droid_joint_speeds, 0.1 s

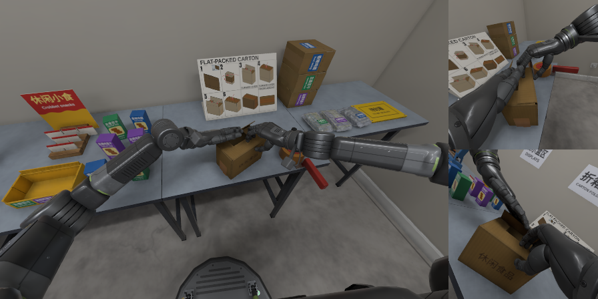R joints 87 65 -105 116 22 -14 61, 500 -164 930, 37 31 -88, 67 57 48, 31, tips 15 24 124, 21 69 125, 4 70 125, -13 67 121, -28 69 109. L joints 54 26 -56 101 68 -54 24, 457 -62 930, -21 -48 -85, -74 64 -19, 32, tips 55 -104 74, 27 -143 97, 3 -158 96, -18 -144 97, -40 -123 85. Torso joints 285. Base. Head -6 46. Camera 94 -10 1373, 66 -7 -75, -11 -99 0

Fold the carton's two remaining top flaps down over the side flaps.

[0.00, 0.00, 0.00, 0.00, 0.00, 0.00, 0.00, 0.84, 0.000, 0.000, 0.000, 0.000, 0.000, 0.000, 0.000, 0.000, 0.000, 0.000, 0.000, 0.000, 0.000, 0.000, 0.000, 0.16, 0.15, -0.21, 0.23, -0.38, -0.23, -0.28, 0.83, 0.000, 0.000, 0.000, 0.000, 0.000, 0.000, 0.001, 0.009, 0.000, 0.000, 0.000, 0.000, 0.000, 0.000, 0.000, 0.000, 0.000, 0.000, 0.00, 0.00, 0.00]
